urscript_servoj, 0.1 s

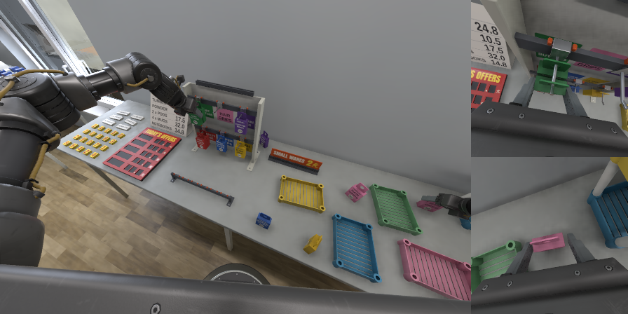R joints 70 74 -123 49 -8 14 -64, 471 -834 59, 53 -24 -82, -42 -91 -1, 69. L joints 95 33 -95 78 -57 -10 -67, 737 229 279, 55 -20 -81, -35 -94 0, 53. Torso joints 779. Base. Camera 128 4 691, 65 4 -76, 6 -100 0
servoj([1.2270, 1.2905, -2.1392, 0.8603, -0.1399, 0.2469, -1.1163]) # right
rq_move(95) # right
servoj([1.6661, 0.5725, -1.6513, 1.3608, -0.9928, -0.1753, -1.1640]) # left
rq_move(132) # left
set_torso([0.779])
set_base([0.000, 0.000, 0.0000])

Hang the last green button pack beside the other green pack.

servoj([1.2198, 1.2871, -2.1376, 0.8564, -0.1352, 0.2466, -1.1128]) # right
servoj([1.6649, 0.5698, -1.6515, 1.3568, -0.9903, -0.1763, -1.1659]) # left
rq_move(138) # left
